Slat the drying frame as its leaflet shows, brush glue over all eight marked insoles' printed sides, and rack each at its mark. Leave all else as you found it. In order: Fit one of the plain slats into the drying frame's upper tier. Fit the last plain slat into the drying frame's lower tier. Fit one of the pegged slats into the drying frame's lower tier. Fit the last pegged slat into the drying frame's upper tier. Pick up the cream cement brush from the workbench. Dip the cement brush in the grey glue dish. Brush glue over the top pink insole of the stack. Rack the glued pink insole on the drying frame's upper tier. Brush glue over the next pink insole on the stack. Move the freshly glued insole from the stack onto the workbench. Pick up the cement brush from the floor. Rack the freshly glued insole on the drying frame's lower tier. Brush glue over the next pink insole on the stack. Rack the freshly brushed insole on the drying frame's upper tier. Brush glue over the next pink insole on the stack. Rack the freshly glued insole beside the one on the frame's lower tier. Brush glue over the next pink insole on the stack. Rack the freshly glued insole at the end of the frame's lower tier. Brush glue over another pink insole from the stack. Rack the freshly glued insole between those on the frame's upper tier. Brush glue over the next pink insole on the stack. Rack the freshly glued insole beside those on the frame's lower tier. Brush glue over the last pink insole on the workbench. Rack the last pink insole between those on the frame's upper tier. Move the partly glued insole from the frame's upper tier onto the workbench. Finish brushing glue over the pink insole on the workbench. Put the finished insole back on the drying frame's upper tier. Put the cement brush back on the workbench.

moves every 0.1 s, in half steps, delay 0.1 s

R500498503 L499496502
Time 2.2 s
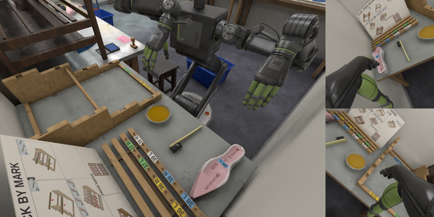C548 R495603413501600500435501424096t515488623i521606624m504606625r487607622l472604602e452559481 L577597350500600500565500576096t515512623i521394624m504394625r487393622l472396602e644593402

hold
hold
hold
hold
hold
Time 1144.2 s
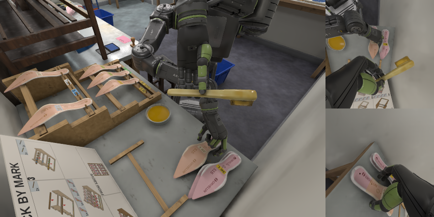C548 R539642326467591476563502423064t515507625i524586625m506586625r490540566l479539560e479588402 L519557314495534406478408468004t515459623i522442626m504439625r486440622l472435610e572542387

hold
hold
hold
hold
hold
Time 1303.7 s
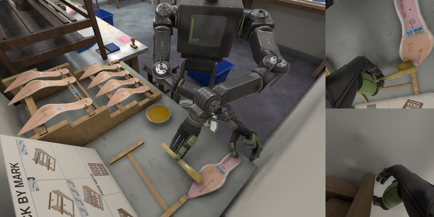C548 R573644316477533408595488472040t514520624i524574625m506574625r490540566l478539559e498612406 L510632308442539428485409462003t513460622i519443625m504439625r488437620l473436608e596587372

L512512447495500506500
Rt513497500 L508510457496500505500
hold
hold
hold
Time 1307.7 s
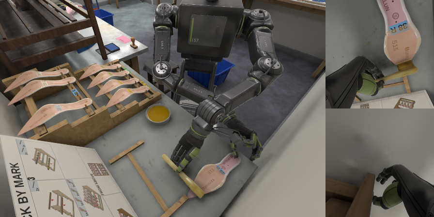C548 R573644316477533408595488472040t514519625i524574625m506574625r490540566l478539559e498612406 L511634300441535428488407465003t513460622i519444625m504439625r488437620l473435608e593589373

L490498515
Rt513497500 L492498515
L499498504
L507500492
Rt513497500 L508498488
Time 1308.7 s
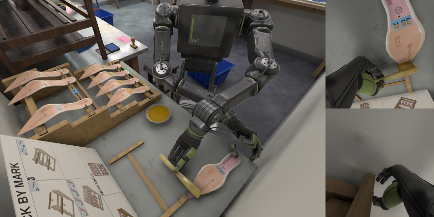C548 R573644316477533408595488472040t514519624i524574625m506574625r490540566l478539559e498612406 L506635301441535428489407464003t513460622i519444625m504439625r488437620l473435608e588589374

L486502498502500504500
L502498489
L508498491
hold
hold
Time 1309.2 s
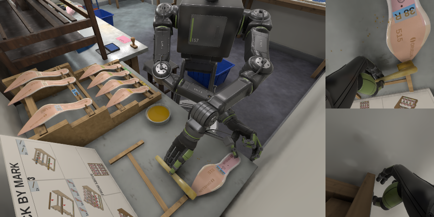C548 R573644316477533408595488472040t514519624i524574625m506574625r490540566l478539559e498612406 L505635300440535428490408463003t513460622i519444625m504439625r488437620l473435608e585589375

L507500492
L509500487
L503498497
L491498513
L487498518
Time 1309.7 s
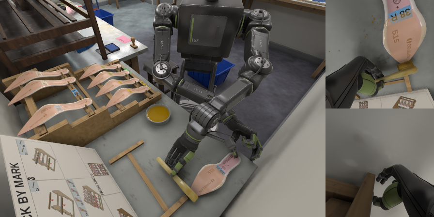C548 R573644316477533408595488472040t514519624i524574625m506574625r490540566l478539559e498612406 L505635299440535428490408463003t513460622i519444625m504439625r488437620l473435608e585589375

L487498518
L496498505
L508500491
L512500484
Rt513497501 L510498485
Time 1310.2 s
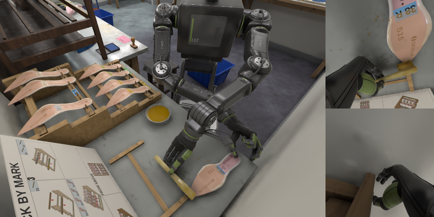C548 R573644316477533408595488472040t514519624i524574625m506574625r490540566l478539559e498612406 L505635299440535428490408463003t513460622i519444625m504439625r488437620l473435608e584589375

L501498498
L494498513
L490500518
L491500516
L498498506
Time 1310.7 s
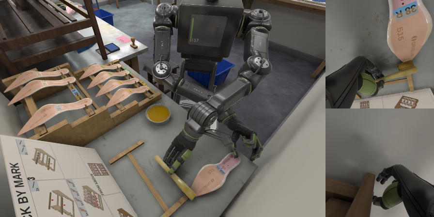C548 R573644316477533408595488472040t514519625i524574625m506574625r490540566l478539559e498612406 L503635301440535428490407463003t513460622i519444625m504439625r488437620l473436608e584589375

L508498491
L512498484
L512494484
L507474492
L502452501502498501500
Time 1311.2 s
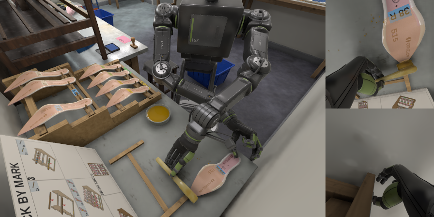C548 R573644316477533408595488472040t514520625i524574625m506574625r490540566l478539559e498612406 L506633298440535428490408463003t514460622i519443625m504440625r488439620l473436608e584588375

Rt513497500 L506448505500490506500m499499500l499500501
L518454507498482509500i500515494r500501499
Rt512497500 L527462508497476513500t503482492m499498501r500501500
L532466509497470516500m500499500
L532474512497468516500
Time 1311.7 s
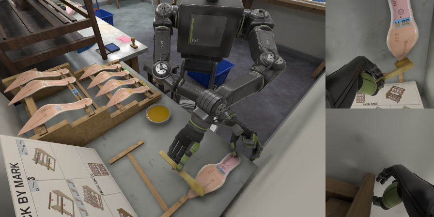C548 R573644316477533408595488472040t514519624i524574625m506574625r490540566l478539559e498612406 L511622299451528417506407464004t515459622i519442626m503438626r488440620l473436609e596584371

L529482512497466516500i501516494m501501500
L528488511496466517500
L526492510496466517500
L527492508498466517500
L527492508498466517500
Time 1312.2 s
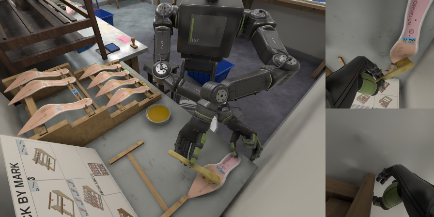C548 R573644316477533408595488472040t514519624i524574625m506574625r490540566l478539559e498612406 L520618301476519405532409474003t515459622i520442626m504439626r488440620l473436609e605585370

L527492508496468517500
L527494508494468516500
L527494508496466517500
L527492508496466517500
L527492508497466516500e500504500
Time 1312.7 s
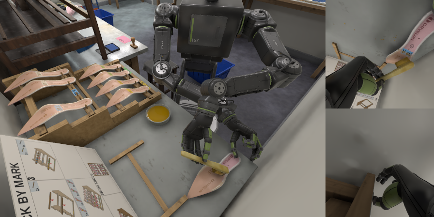C548 R573644316477533408595488472040t514519624i524574625m506574625r490540566l478539559e498612406 L529616303503513401553415491003t515459622i520442626m504439626r488440620l473436609e608589371

L526492507497466516500
L526490507496466517500
Rt512498500 L526492507496466517500
L526492507497468516500e494502500
L526494507497468516500e498490499
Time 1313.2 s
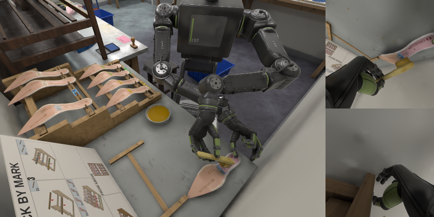C548 R573644316477533408595488472040t514519624i524574625m506574625r490540566l478539559e498612406 L537614304532513406565425512003t515459622i520442626m504439626r488440620l473436609e608590371

L530500505497466516500e498492499
L530508505495468514500e499506502
L524512505497474513500e497514503
L517512504498482509500e497514503
L510508504499490504500e499506502
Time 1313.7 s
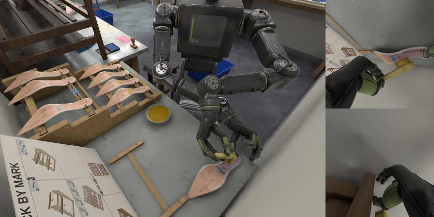C548 R573644316477533408595488472040t514519624i524574625m506574625r490540566l478539559e498612406 L545616306553516417569435532003t515459622i520442626m504439626r488440620l473436609e608591371

hold
hold
hold
hold
hold
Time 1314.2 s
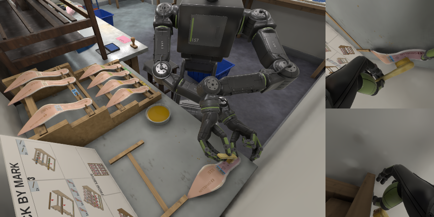C548 R573644316477533408595488472040t514519624i524574625m506574625r490540566l478539559e498612406 L546617306554516417569436533003t515459622i520442626m504439626r488440620l473436609e608591371

Rt513498501
hold
hold
hold
hold
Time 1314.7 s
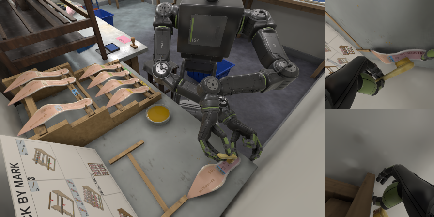C548 R573644316477533408595488472040t514519625i524574625m506574625r490540566l478539559e498612406 L546617306554516417569436533003t515459622i520442626m504439626r488440620l473436609e608591371

hold
hold
hold
hold
Rt512498500
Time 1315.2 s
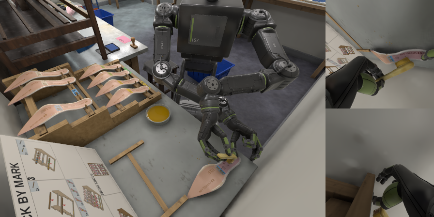C548 R573644316477533408595488472040t514519625i524574625m506574625r490540566l478539559e498612406 L546617306554516417569436533003t515459622i520442626m504439626r488440620l473436609e608591371

hold
hold
hold
Rt512498500
hold
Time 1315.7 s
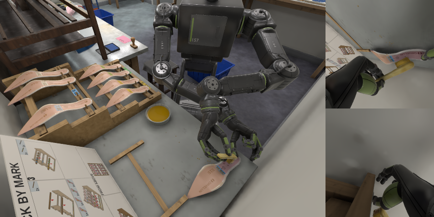C548 R573644316477533408595488472040t514519624i524574625m506574625r490540566l478539559e498612406 L546617306554516417569436533003t515459622i520442626m504439626r488440620l473436609e608591371

hold
hold
hold
hold
hold
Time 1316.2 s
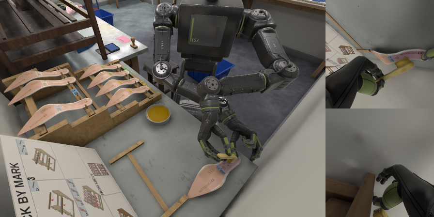C548 R573644316477533408595488472040t514519624i524574625m506574625r490540566l478539559e498612406 L546617306554516417569436533003t515459622i520442626m504439626r488440620l473436609e608591371

hold
L494506500505494497500
L489516498510490495500e466488499
Rt513499500 L482522493507492498500e466486499
L481520489e472494502
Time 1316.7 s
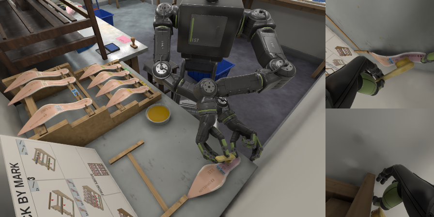C548 R573644316477533408595488472040t514519624i524574625m506574625r490540566l478539559e498612406 L544620305559518421566433533003t515459622i520442626m504439626r488440620l473436609e602589371

L469504478e459490504
L455488469r500504499e442472505
L448476465m499500499e433472510
L456474472i500514494l500500499e437482511
L491490498m499501498e493494502
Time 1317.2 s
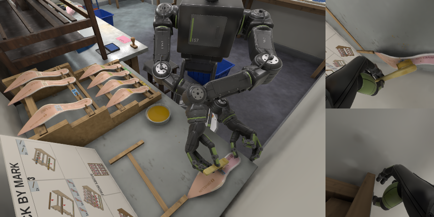C548 R573644316477533408595488472040t514520624i524574625m506574625r490540566l478539559e498612406 L534618297559518422565432534003t514459622i520443626m504439625r487438621l472435609e587584373

L531508522500502500500m499502499
Rt512497501 L552520535t504482492m500502499
L548520534
L509506508
L469490478
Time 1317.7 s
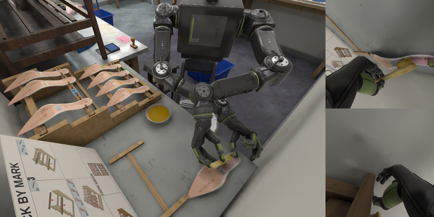C548 R573644316477533408595488472041t513519624i524574625m506574625r490540566l478539559e498612406 L541621302558519421566432533003t515459622i521443626m503439624r487438621l473435609e598586371

L447478467
L453478472
L493490496
L531506522
L552518535
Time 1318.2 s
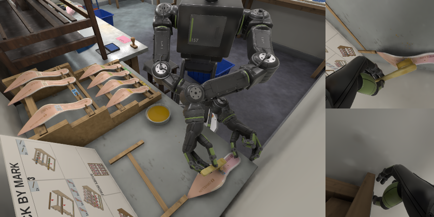C548 R573644316477533408595488472039t514520624i524574625m506574625r490540566l478539559e498612406 L536618299559519421566432533003t515459622i521443626m503439624r487438621l473435609e592585372

L548520534
L509508508
L469492478
L447478467
L451474471
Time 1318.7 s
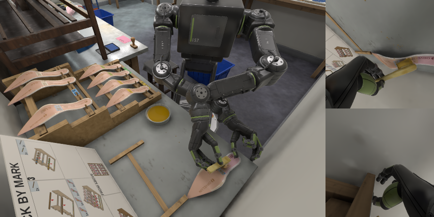C548 R573644316477533408595488472040t514519624i524574625m506574625r490540566l478539559e498612406 L536619298559518421566432533003t515459622i521443625m503439624r487438621l473435609e591585373

L476468487
L509470505
L539490516
Rt512497500 L556512517m501500502l500500501
L565524517m502500502e571510488
